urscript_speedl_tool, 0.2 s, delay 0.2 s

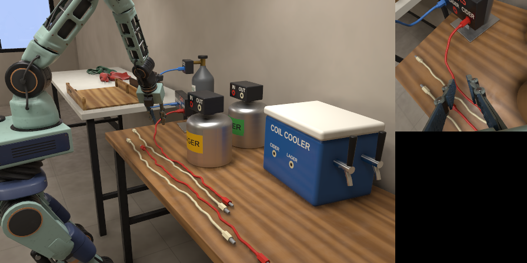R -171 419 1416, 10 86 51, 99 -1 -17, 30. Base. Camera 542, 0 32 95, 100 1 0

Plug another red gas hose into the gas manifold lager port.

speedl(in_tool([-0.155, -0.051, -0.060, 0.53, 0.18, -0.75]), a=5)
rq_move(200)
set_base([0.000, 0.000, 0.00])
